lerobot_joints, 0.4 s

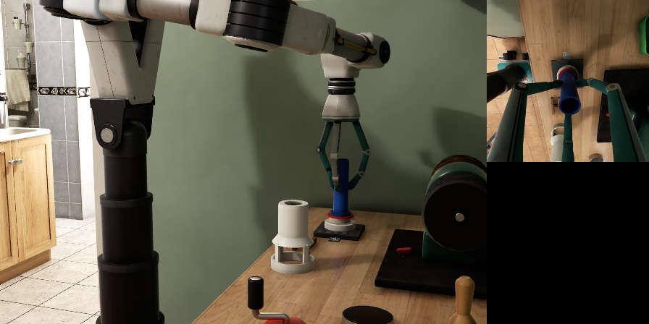R joints 80 6 -95 78 -100 83 -76, 475 133 111, 2 -1 -100, 86 -50 2, 26, tips 0 -17 198, 17 12 199, -18 11 199. Torso joints 496. Camera 770 -1193 384, -37 92 -16, 93 37 0
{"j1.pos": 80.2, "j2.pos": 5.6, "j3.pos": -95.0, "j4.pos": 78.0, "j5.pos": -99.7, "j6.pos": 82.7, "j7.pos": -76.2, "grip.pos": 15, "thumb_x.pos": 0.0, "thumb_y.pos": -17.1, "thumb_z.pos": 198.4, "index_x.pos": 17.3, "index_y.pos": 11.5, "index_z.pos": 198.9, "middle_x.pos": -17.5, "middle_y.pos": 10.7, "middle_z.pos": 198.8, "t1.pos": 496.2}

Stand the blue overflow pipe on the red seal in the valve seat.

{"j1.pos": 80.2, "j2.pos": 5.6, "j3.pos": -94.9, "j4.pos": 77.7, "j5.pos": -99.3, "j6.pos": 83.0, "j7.pos": -76.0, "grip.pos": 18, "thumb_x.pos": 0.0, "thumb_y.pos": -20.2, "thumb_z.pos": 198.6, "index_x.pos": 19.2, "index_y.pos": 12.4, "index_z.pos": 199.3, "middle_x.pos": -20.3, "middle_y.pos": 12.5, "middle_z.pos": 199.3, "t1.pos": 496.1}
